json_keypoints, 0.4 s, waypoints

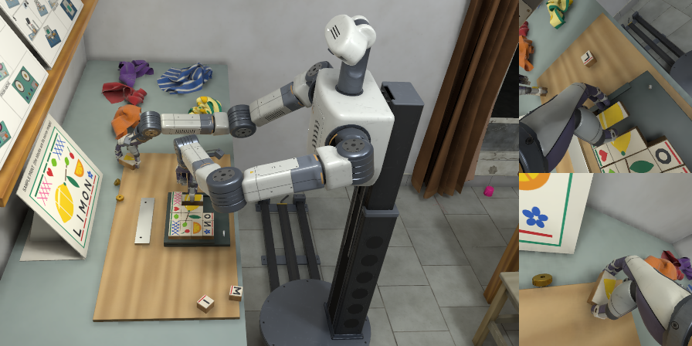R 734 -311 830, 0 0 -100, 81 -59 -1, 66, tips 16 8 125, 23 90 126, 6 89 126, -10 40 64, -21 39 57. L 496 -80 862, 0 34 -94, 0 94 34, 48, tips 15 -15 125, 24 -78 125, 6 -78 125, -10 -40 61, -22 -39 55. Base. Camera 471 1317 2029, -11 -79 -61, -99 8 7
{"right": {"points": [734.3, -311.1, 950.3, 698.9, -285.5, 830.5, 768.6, -335.9, 830.0], "thumb": [15.7, 8.5, 124.8], "index": [23.3, 89.8, 126.0], "middle": [6.3, 89.1, 125.6], "ring": [-9.8, 40.0, 64.3], "little": [-21.1, 39.2, 57.4]}, "left": {"points": [496.5, -120.5, 975.4, 496.4, -47.7, 874.1, 496.3, -112.0, 850.9], "thumb": [14.6, -14.5, 124.5], "index": [24.0, -77.7, 125.2], "middle": [6.0, -78.0, 125.1], "ring": [-9.9, -40.5, 61.3], "little": [-21.7, -39.3, 55.3]}, "base": [0.0, 0.0, 0.000]}

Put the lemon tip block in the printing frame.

{"right": {"points": [734.2, -309.3, 950.8, 705.1, -288.5, 831.0, 762.1, -329.8, 830.6], "thumb": [16.2, 36.0, 120.8], "index": [22.5, 76.5, 125.9], "middle": [5.9, 73.5, 123.0], "ring": [-9.7, 39.9, 60.5], "little": [-20.8, 39.3, 54.0]}, "left": {"points": [496.7, -90.8, 976.4, 497.0, -18.2, 875.0, 496.5, -82.0, 852.0], "thumb": [14.7, -15.0, 124.4], "index": [24.0, -77.9, 125.2], "middle": [6.0, -78.9, 125.0], "ring": [-9.9, -39.8, 65.3], "little": [-20.8, -39.3, 57.5]}, "base": [0.0, 0.1, 0.000]}
